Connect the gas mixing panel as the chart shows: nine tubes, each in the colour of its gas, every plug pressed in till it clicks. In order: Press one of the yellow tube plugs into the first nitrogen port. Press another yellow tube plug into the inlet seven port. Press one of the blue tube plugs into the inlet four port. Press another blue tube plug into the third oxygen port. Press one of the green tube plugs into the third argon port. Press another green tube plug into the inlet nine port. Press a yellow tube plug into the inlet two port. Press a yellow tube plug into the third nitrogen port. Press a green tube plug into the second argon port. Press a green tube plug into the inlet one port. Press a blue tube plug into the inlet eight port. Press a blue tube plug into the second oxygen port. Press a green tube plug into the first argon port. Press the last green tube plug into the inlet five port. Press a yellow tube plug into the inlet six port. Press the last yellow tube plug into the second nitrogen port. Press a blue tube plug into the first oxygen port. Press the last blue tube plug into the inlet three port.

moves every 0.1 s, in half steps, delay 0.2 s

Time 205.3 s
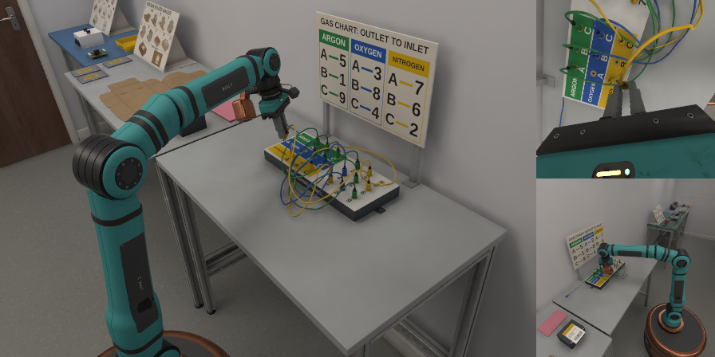C535 R500673551524597490461500408013

R529582508490484469500
R510574499495490480500
R502560496497494488500
R498536496500496494500
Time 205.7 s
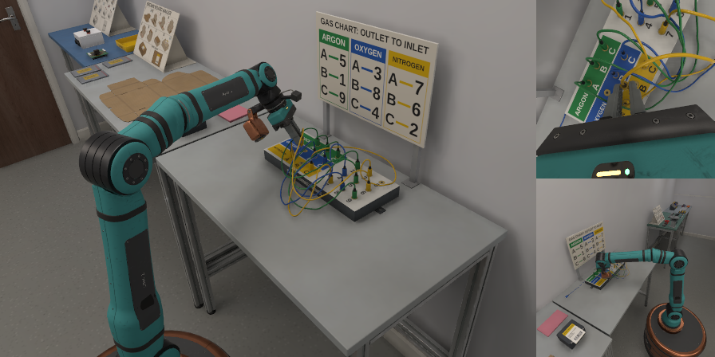C535 R511684555550586485471500404013

R498518498
hold
hold
hold
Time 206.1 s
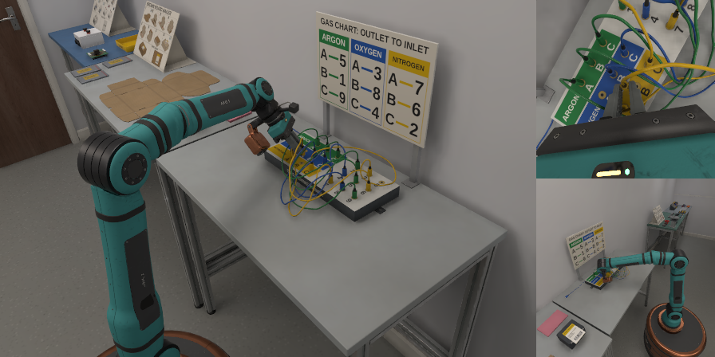C535 R511692555555582485474500403013

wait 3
R500496496
hold
hold
R495502488
R493506480
R490506473
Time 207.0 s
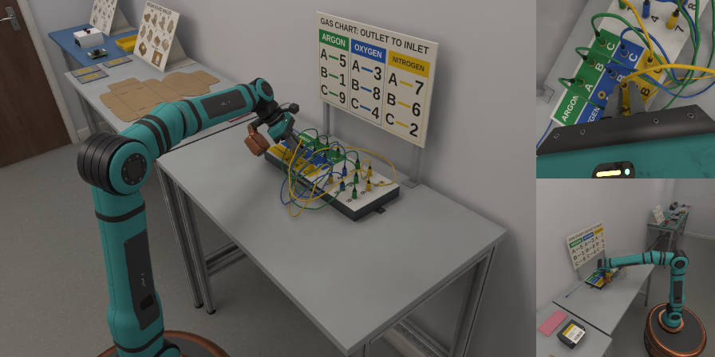C535 R511692555554583486475500403013

R490504473
R493508478
R495512488
R498516494
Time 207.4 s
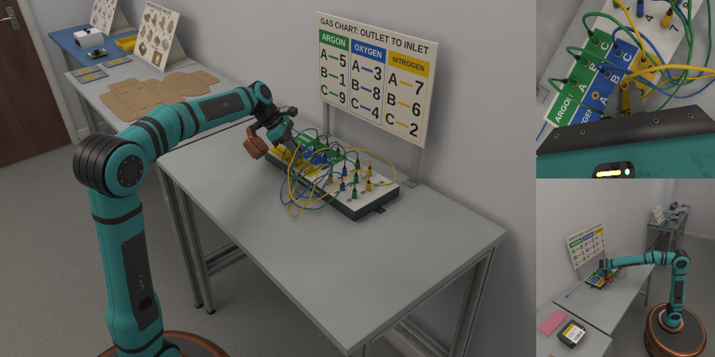C535 R510693552555583486475500403013

R498520496
R498522496
R498522496
R500520496
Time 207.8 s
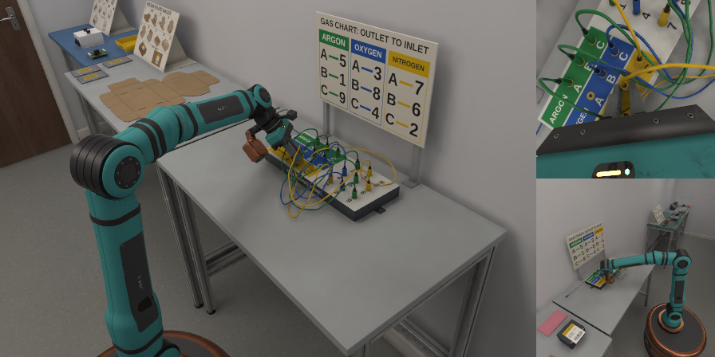C535 R509695551555582486475501403013

R500518496
hold
hold
R500502496
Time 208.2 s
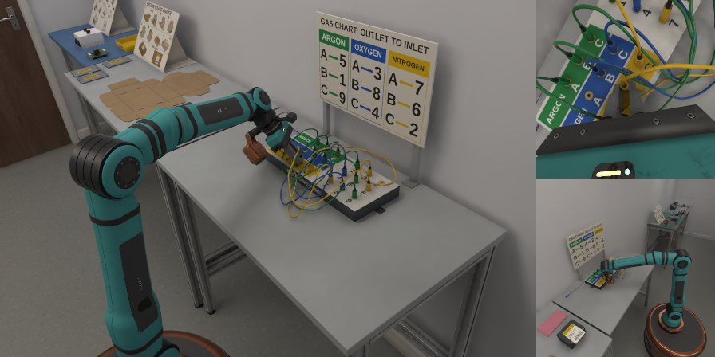C535 R509697551556582487475501403013

R500494494
hold
R500492494
hold
hold
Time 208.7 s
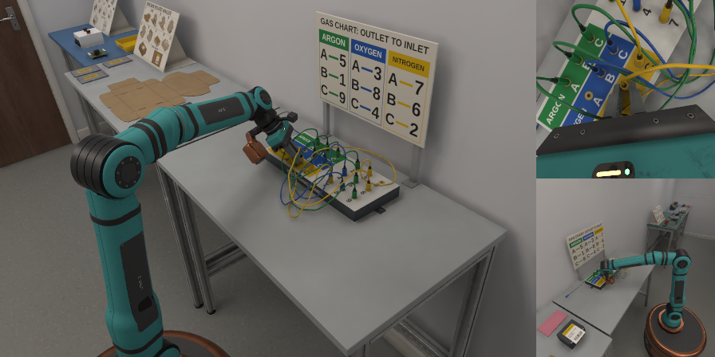C535 R509697551554583486475501403013

R498492494498502498513
hold
hold
R500498500
R500484500500500502500
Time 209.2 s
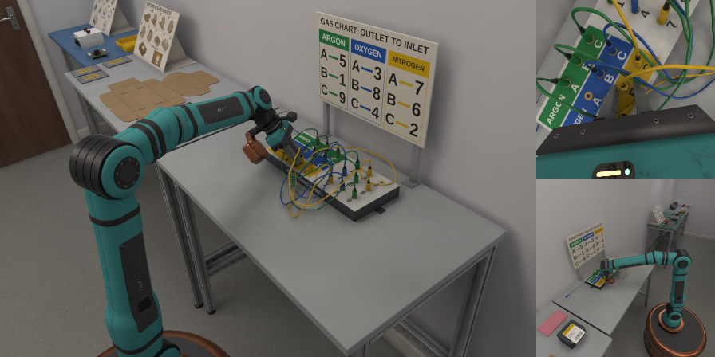C535 R509696550555582486474501403026

R500454498500502504500
R500422500503504510500
R498398506505508514500
R492398531507512524500
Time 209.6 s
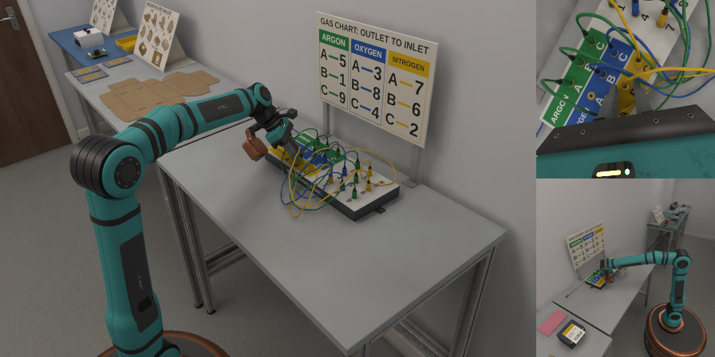C535 R509692550554583485474500403026

R484414567512520537500
R476440606519526551500
R472466634523532559500
R468484648530534562500
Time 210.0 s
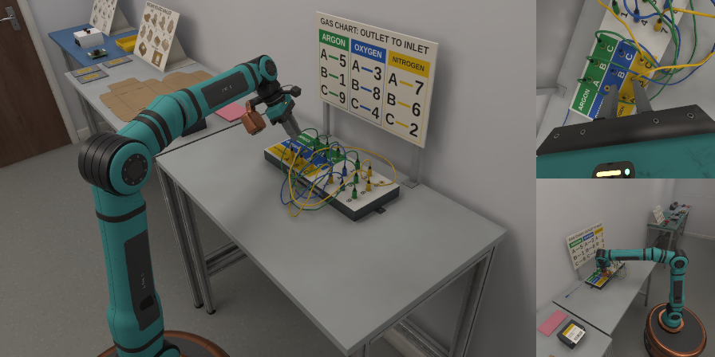C535 R508676557539591486466500406026

R467494654534534564500
R467500656538534562500
R467506658540534562500
R469514658543534560500
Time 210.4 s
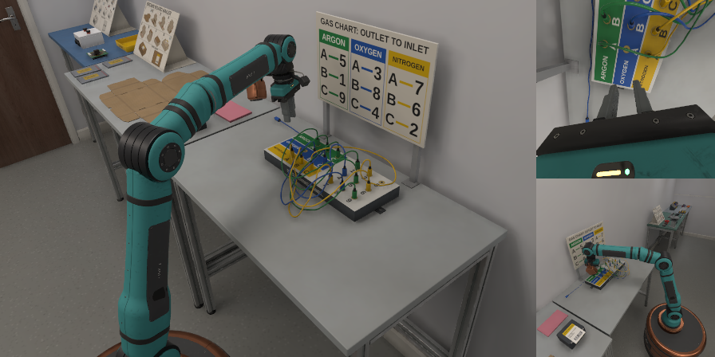C535 R503674582504600498448500414026

R469520656547534557500
R471526654549534553500
R471532652551534551500
R471536652553534549500
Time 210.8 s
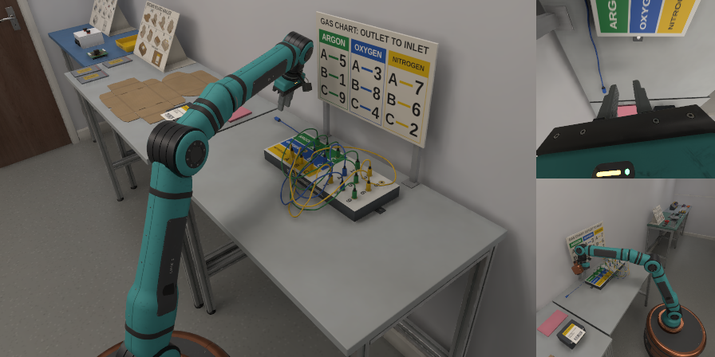C535 R498676608474593524433500426026

R472540650555536545500
R476548634552532539500
R482562603542526530500
R488568567529518518500
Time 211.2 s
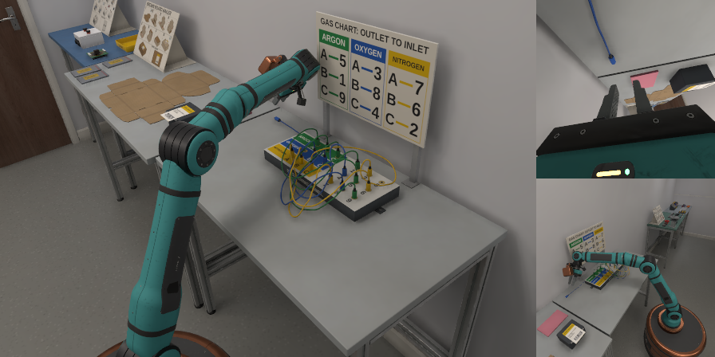C535 R493683633459572555420500440026

R494566534
R497548512508506504500
R500526500
hold
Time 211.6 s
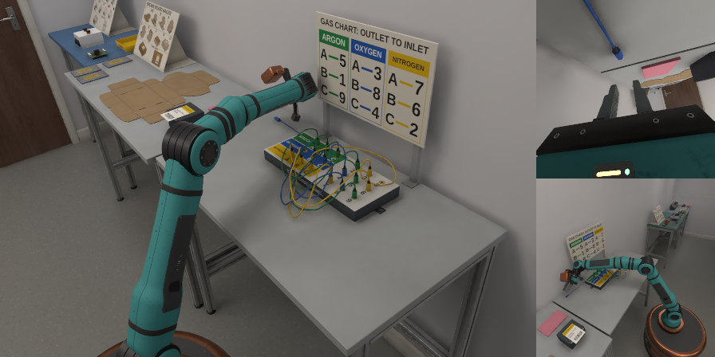C535 R491693645458558569415500448026

hold
hold
R500516500
R502536500
R502550500
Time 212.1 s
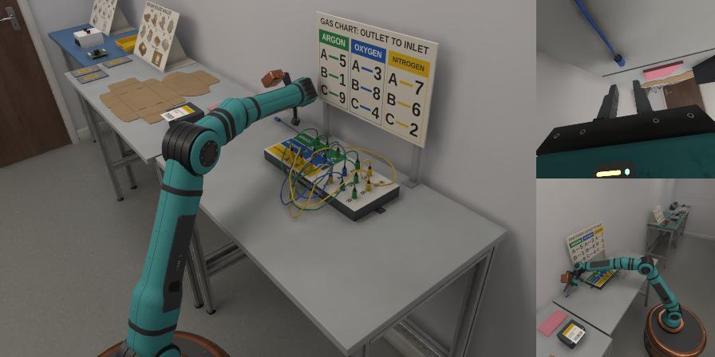C535 R491696645458557570414500449026

R502550500
R500540498
R500530498
R500518498
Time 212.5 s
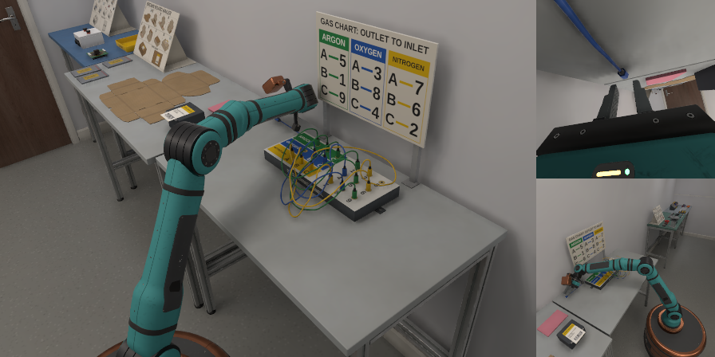C535 R492703645458557570414500449026

hold
hold
R500498498500500500474
hold
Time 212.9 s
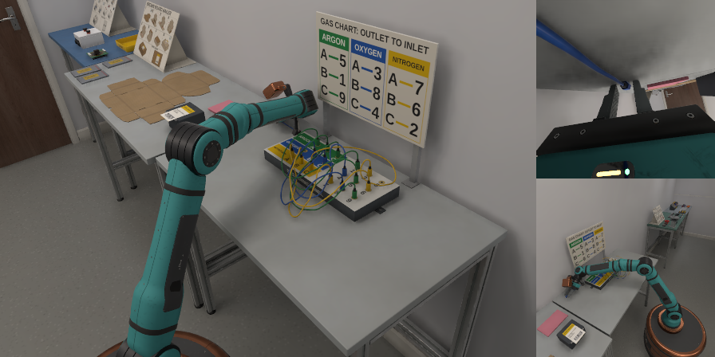C535 R492707645458557570414500449026

hold
hold
hold
hold
R496474500
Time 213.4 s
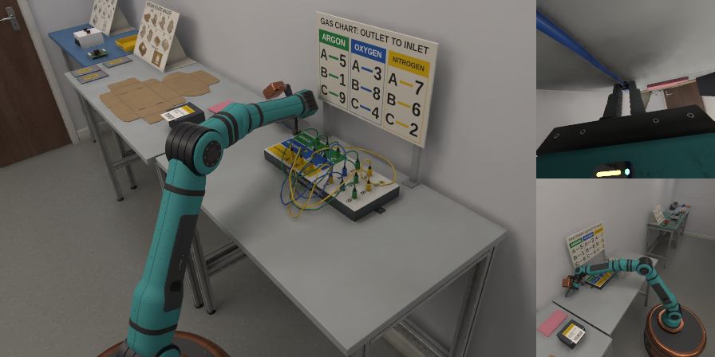C535 R492707645458557570414500449013

R488450503
R463422514500498500500
R437412526
R414410541502496500500
R401412548502496500500
